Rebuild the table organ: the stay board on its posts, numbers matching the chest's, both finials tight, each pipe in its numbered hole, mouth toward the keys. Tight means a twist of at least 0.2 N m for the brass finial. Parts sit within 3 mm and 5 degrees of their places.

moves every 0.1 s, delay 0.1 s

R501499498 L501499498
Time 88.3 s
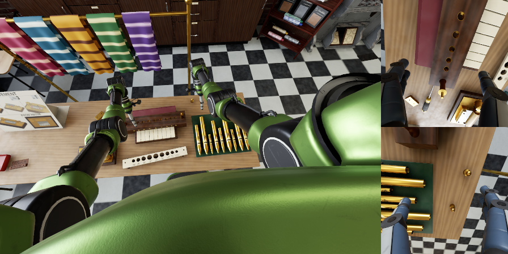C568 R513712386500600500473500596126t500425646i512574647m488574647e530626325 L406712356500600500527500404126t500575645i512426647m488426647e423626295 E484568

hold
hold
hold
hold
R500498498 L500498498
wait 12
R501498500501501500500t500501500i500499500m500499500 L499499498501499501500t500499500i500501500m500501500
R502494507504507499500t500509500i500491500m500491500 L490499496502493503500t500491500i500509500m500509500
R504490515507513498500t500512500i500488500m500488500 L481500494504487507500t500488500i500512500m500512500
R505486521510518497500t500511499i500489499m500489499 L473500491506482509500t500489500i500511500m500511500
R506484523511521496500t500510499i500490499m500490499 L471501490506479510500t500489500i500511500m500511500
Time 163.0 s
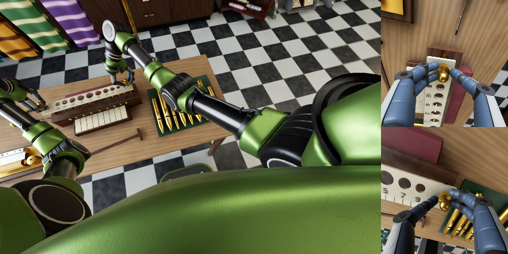C568 R417650372501600500568499573020t500480645i512516646m488517646e490601322 L324650339501600500455501589020t500518645i512482646m488482646e392628272 E484568

R501499499500543500500t500507497i500494498m500494498 L502499500500543501500t500491497i500508498m500506498
R501499499500561500500t500508498i500493498m500494498 L502498499500561501500t500493498
R501498499500569501500t500508498m500494498 L502498499500568500500t500494498
R501498499500571501500m500493498 L502498499501571500500t500493498
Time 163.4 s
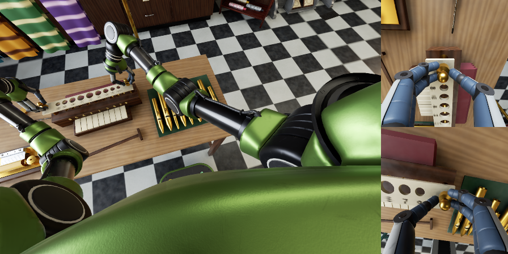C568 R418650372501600500588499548016t500482644i512515646m488516646e493609319 L324650339500600499486501599017t500517644i512482646m488484646e390626272 E484568

R501498500500567501500t500507497i500495498m500495498 L502498499501568499500t500494498i500506498
R501498500501547501500t500502499i500498499m500498499 L502498500501548499500t500498499i500502499m500502499
R500498499501520501500t500499500i500501500m500501500 L501498500501521499500t500501500i500499500m500499500
R501499499501485501500t500498500i500502500m500502500 L501498500501485499500t500502500i500498500m500498500
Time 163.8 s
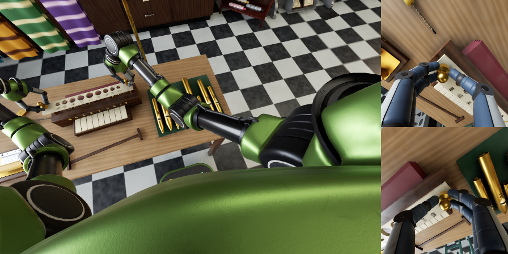C568 R418650372500600499597499476017t500482644i512515646m488516646e495619311 L324650339500600499557501582017t500517644i512482646m488484646e382617275 E484568

R501499499501457500500t500498500m500502500 L501498500500457500500t500502500
R502499499500439500500 L501499500500439500500i500499500
R501499499500432500500 L501499500500432500500
R501498498499429501500 L501499499501430500500
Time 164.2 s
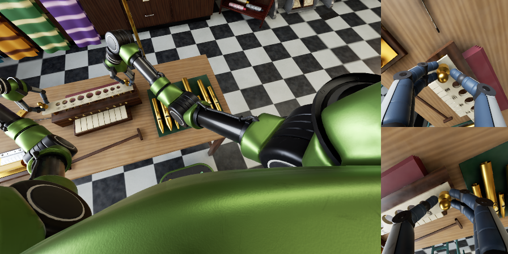C568 R418650372501600500600499508021t500479645i512517646m488518646e495616314 L324650339500600499527501596021t500519644i512480646m488481646e385621274 E484568

R501498498499433501500t500502501i500499501m500497501 L500498499501433501500t500498501i500503501m500503501
R501497498499453502500t500503501 L501498499501453501500i500504500
R501498498499480501500i500499500 L501498500501480501500t500501500i500499500m500499500
R502499498499515501500t500502499i500497499m500498499 L502499500500515501500t500497498i500503498m500502498
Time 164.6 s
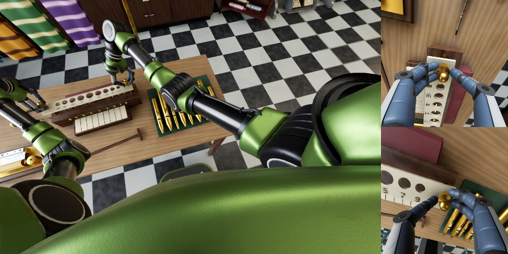C568 R418650372501600500568499573020t500480645i512517647m488517647e490601322 L324650339501600500455501589020t500518645i512482647m488483647e392628272 E484568

R502499499500543500500t500506497i500493497m500494497 L502499500500543501500t500491496i500507497m500506497
R501499499500561500500t500510496i500491497m500491496 L502498499500561500500t500488496i500510497m500509497
R501498499500569500500t500509497i500494498m500493497 L502498499500569500500t500490496m500507498
R501498499500571501500t500511496i500493497m500492497 L502497499501571500500t500490497i500510497m500507498
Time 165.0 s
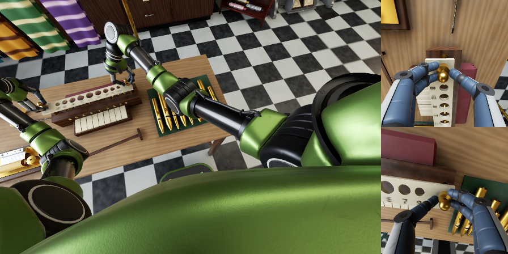C568 R418650372501600500592499539016t500481645i512514646m488515646e494612316 L324650339500600499496501600016t500516644i512482646m488485645e388624273 E484568

R501498500501567501500t500512495i500492497m500491497 L502497499502568500500i500510497m500508498
R501498500501548502500i500491497m500490497 L501497499502549499500
R500497500501527501500 L501497500501527499500t500490496
hold
